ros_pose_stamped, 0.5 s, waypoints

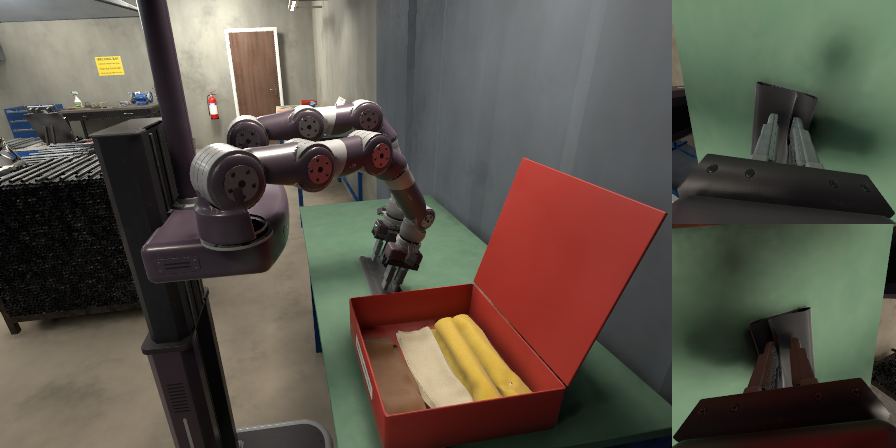R 422 69 29, -34 0 -94, -94 1 34, 21. L 425 237 28, -35 0 -94, 94 0 -35, 20. Base. Camera 177 -837 631, 10 91 -40, 99 -12 -4
right_pose: {position: {x: 0.4218, y: 0.0685, z: 0.0292}, orientation: {x: 0.694, y: -0.699, z: -0.123, w: 0.123}}
right_gripper: {position: 0.0205}
left_pose: {position: {x: 0.4255, y: 0.2372, z: 0.0276}, orientation: {x: -0.697, y: -0.695, z: 0.123, w: 0.126}}
left_gripper: {position: 0.0196}
base: {forward: 0.0000, left: 0.0000, turn_left: 0.000}

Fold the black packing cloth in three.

right_pose: {position: {x: 0.4291, y: 0.0677, z: 0.0367}, orientation: {x: 0.694, y: -0.699, z: -0.124, w: 0.123}}
left_pose: {position: {x: 0.4371, y: 0.2376, z: 0.0391}, orientation: {x: -0.697, y: -0.695, z: 0.123, w: 0.126}}
